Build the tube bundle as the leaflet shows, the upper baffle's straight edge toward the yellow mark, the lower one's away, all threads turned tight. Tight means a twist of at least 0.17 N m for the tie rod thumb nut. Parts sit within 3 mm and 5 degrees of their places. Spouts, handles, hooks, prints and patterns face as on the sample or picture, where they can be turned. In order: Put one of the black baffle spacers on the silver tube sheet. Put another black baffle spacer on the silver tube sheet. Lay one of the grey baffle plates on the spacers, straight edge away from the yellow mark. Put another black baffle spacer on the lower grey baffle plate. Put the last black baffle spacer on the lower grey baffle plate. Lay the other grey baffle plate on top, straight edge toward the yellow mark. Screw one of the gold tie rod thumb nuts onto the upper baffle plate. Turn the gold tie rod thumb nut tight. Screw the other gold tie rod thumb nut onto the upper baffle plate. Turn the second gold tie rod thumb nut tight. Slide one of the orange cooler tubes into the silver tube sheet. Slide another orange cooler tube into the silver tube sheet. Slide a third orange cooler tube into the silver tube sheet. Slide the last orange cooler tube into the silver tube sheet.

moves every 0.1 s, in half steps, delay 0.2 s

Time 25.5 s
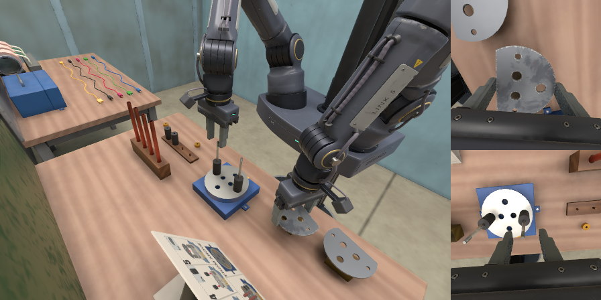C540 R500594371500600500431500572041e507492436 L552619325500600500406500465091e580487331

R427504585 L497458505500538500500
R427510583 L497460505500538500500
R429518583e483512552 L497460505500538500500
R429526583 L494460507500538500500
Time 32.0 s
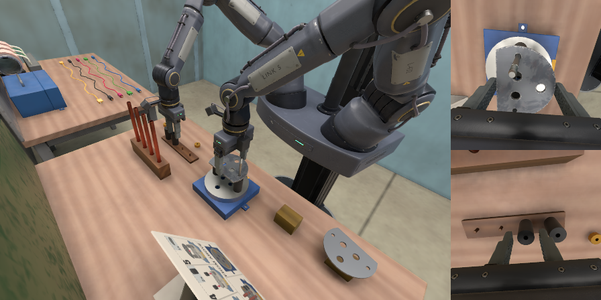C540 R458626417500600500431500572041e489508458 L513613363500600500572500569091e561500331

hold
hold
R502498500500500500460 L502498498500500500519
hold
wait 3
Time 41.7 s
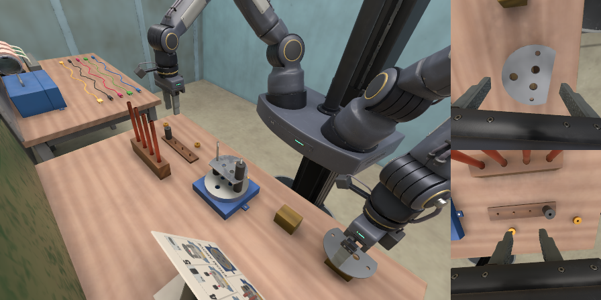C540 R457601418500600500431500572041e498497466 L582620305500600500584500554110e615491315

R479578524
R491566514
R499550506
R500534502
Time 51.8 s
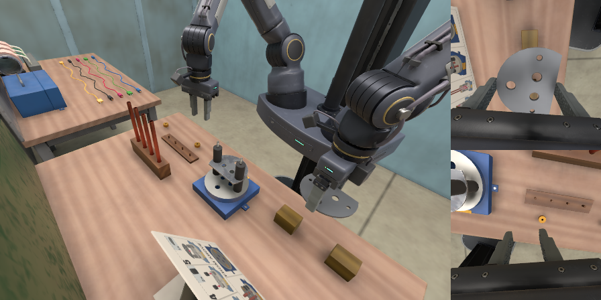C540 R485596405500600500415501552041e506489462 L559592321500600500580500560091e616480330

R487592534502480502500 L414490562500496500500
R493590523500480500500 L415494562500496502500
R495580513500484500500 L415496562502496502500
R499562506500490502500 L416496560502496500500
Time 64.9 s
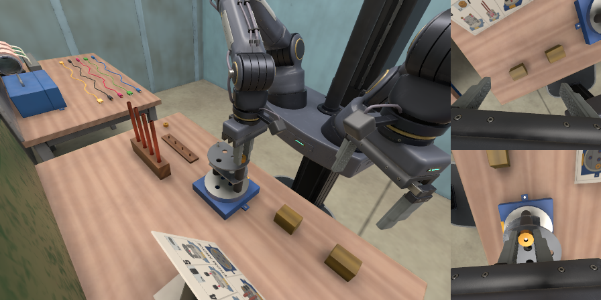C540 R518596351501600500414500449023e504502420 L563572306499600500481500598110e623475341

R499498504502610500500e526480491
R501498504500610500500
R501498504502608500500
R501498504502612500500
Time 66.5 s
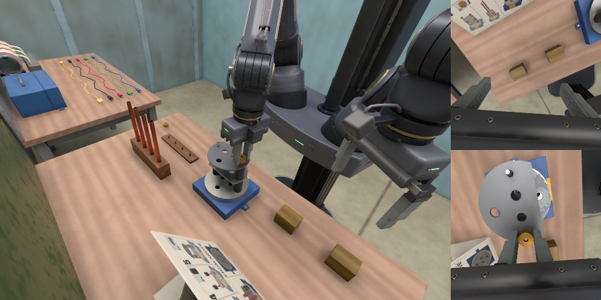C540 R518597352500600500587500549023e531489412 L563572306499600500481500598110e623475341

R502500500500596498500e568502469
R502498500500586500500e579508463
R502498500500568500500e580516462
R500498498500538500500
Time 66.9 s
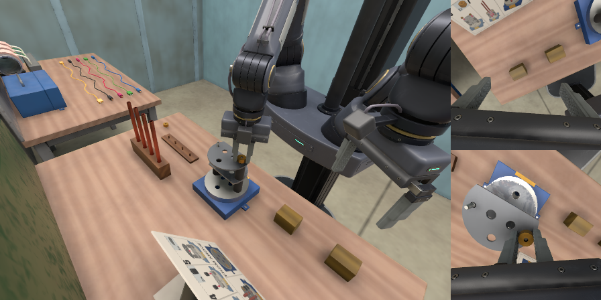C540 R518597352500600500597500475023e543488407 L564572306499600500481500598110e623475341

hold
hold
R500498502500500500500
hold
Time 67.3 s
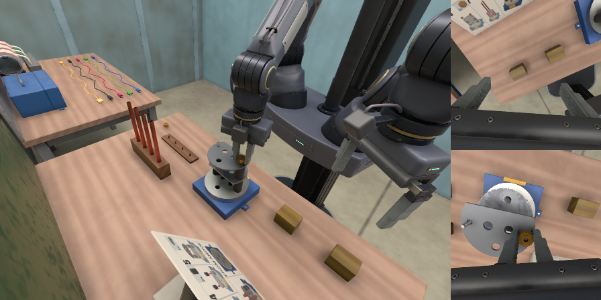C540 R518597352500600500588500452023e554490403 L563572306499600500481500598110e623475341

hold
hold
R502498502500500500500
hold
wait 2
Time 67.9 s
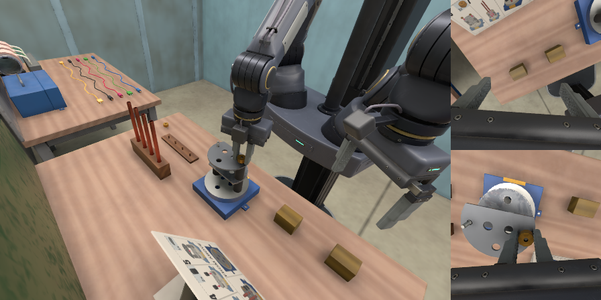C540 R518597352500600500587500451023e554490402 L563572306499600500481500598110e623475341

R500498502500500500510
R500498502500498500500
R500498500
hold
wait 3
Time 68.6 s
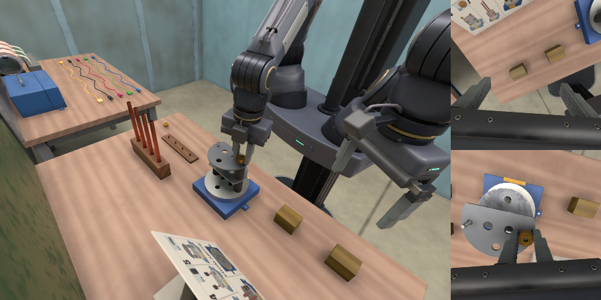C540 R518597352500600500588500452023e554490402 L563572306499600500481500598110e623475341

hold
hold
hold
R501500504500496500500
R502500502500462500500e503502496
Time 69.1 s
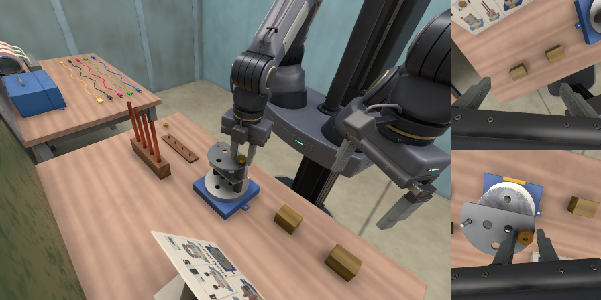C540 R518596352500600500588500452033e554490402 L563572306499600500481500598110e623475341

R502498502498418500500
R502498502498394500500
R499498504500386500500
R500498502500386500500
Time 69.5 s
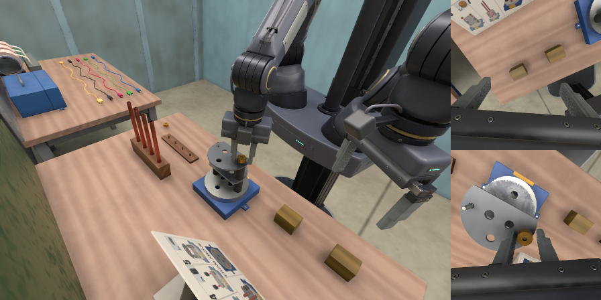C540 R518597352500600500599500490033e553489403 L564572306499600500481500598110e623475341

R500498502500388500500
R500498502500388500500
R502498502500388500500
R502498502500386500500
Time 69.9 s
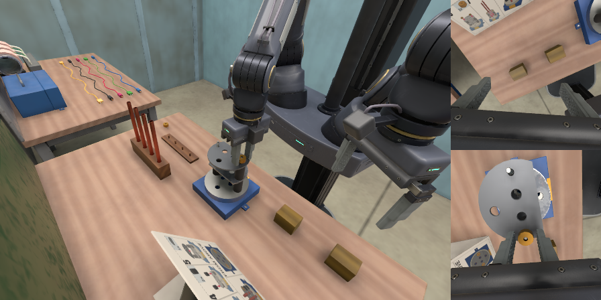C540 R518597352500600500567500574033e542488408 L563572306499600500481500598110e623475341

R501498504500388498500
R499498504500388498500
R500498502498390500500
R502498502498390500500
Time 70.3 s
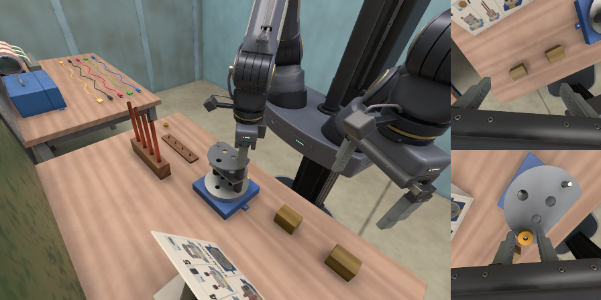C540 R518596352500600500498500600033e535488410 L563572306499600500481500598110e623475341

R502500502500386500500
R500500502500386500500
R500500502500388500500
R502498502500388500500
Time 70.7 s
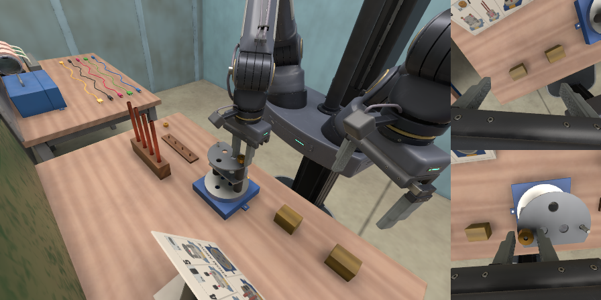C540 R518596352500600500425500566033e527490413 L563572306499600500481500598110e623475341

R501498504500390500500
R499498504500388500500
R502500502500388500500
R502498502500386500500
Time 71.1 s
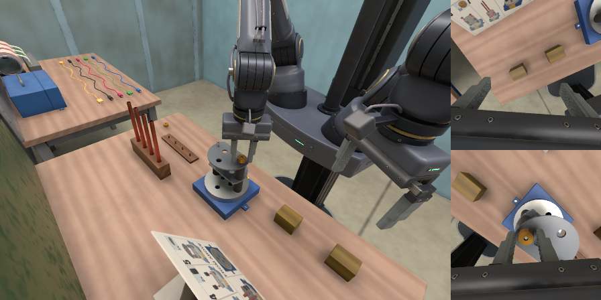C540 R518596352500600500402500479033e517493417 L563572306499600500481500598110e623475341

R500498502500388500500
R500500502500390500500
R502500502500388500500
R502498502500386500500
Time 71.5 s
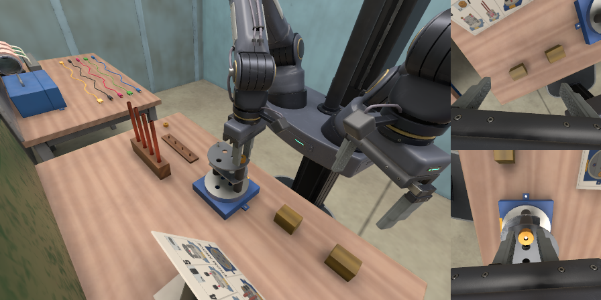C540 R518596352500600500442500419033e512496418 L563572306499600500481500598110e623475341

R502498502500386498500
R500498502500388498500
R500498502498388500500
R502498502498390500500
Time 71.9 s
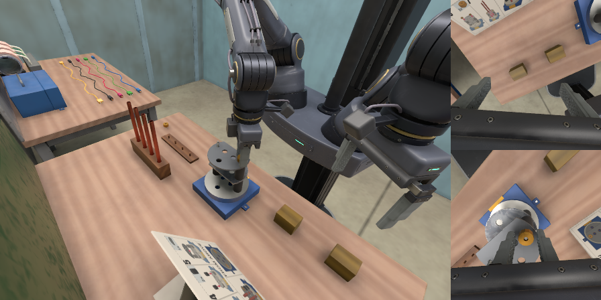C540 R518596352500600501522501402033e506501420 L563572306499600500481500598110e623475341

R501500504500390500500
R502500502500426500500
R502500502500470500500
hold
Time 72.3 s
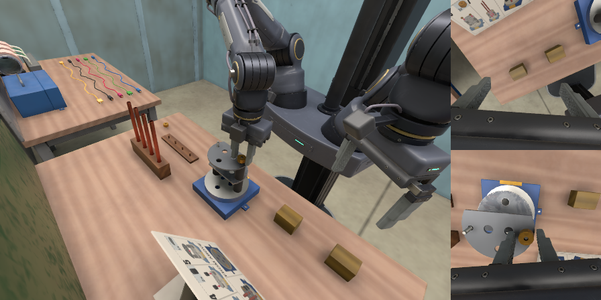C540 R518596352500600500585500447033e500506421 L563572306499600500481500598110e623475341

hold
R500498502500500500467
hold
hold
hold
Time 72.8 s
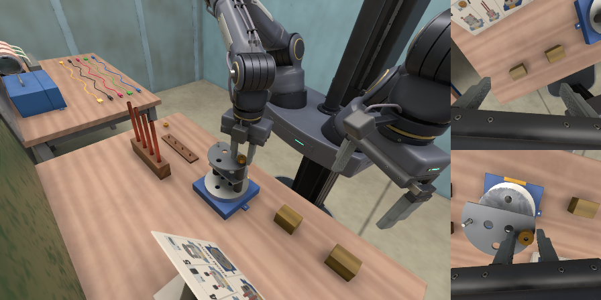C540 R518596352500600500588500453033e500507421 L563572306499600500481500598110e623475341

hold
hold
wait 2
R502498502500518500500e498502502
R502498502500560500500
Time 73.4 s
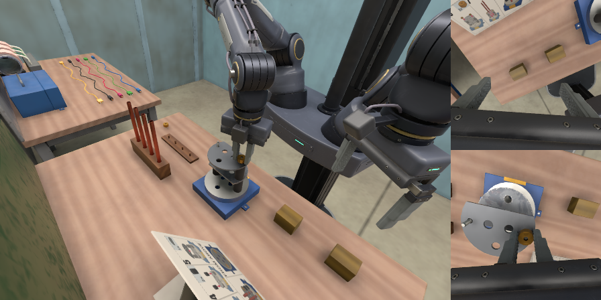C540 R518596352500600500588500453023e500507421 L563572306499600500481500598110e623475341

R502498502500596500500
R502498502500612500500
R502498502500612502500
R502498502500612502500
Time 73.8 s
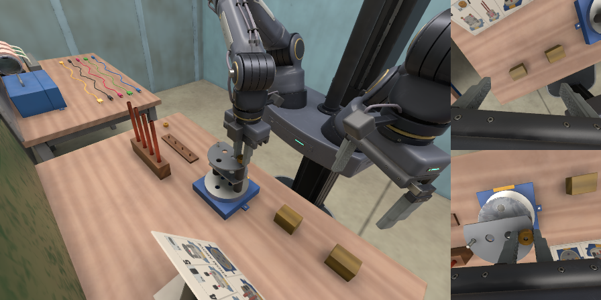C540 R518596352500600500555500416023e502505421 L563572306499600500481500598110e623475341

R501498504500612500500
R501498504500614500500
R501498504500610502500
R501498504500612500500
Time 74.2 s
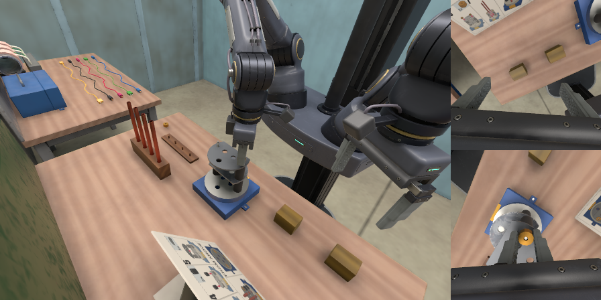C540 R518596352501600500474500404023e508499420 L563572306499600500481500598110e623475341

R502498502502612500500
R502498502502614500500
R501498504500614500500
R501498504500612500500e529488490
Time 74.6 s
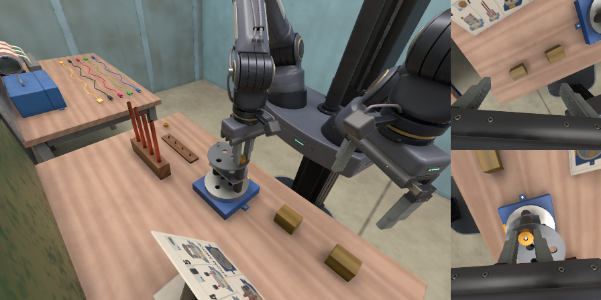C540 R518596352500600500411500454023e514495418 L563572306499600500481500598110e623475341

R501498504502614500500
R501498504502612500500
R502498502502614500500
R502498502502610500500
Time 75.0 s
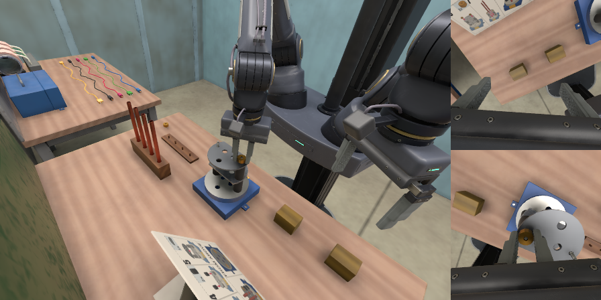C540 R518596352500600500407500536023e521492415 L563572306499600500481500598110e623475341

R502498502500612500500
R502498502500614500500
R502498502502612500500
R502500502500614500500
